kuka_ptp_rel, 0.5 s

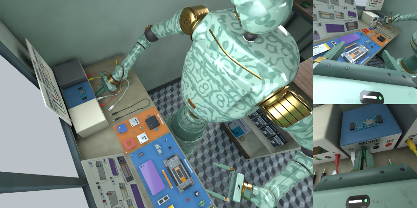R joints 12 49 -38 81 -6 -24 -103, 516 -417 45, 84 -5 -55, -6 -100 0, 10. L joints -46 40 25 111 -71 66 -114, 264 329 176, 54 -79 -29, -82 -58 3, 110. Torso joints 479. Base. Camera 536 181 961, -29 -34 -90, -84 54 7

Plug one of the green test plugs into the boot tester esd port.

R: PTP_REL {A1 0.19, A2 0.03, A3 -0.22, A4 -0.12, A5 0.19, A6 -0.04, A7 -0.08}
R: GRIP(22.1)
L: PTP_REL {A1 0.15, A2 0.07, A3 -0.11, A4 -0.05, A5 -0.03, A6 -0.07, A7 0.14}
SET_base({forward -0.2, left 0.1, turn_left -0.04})
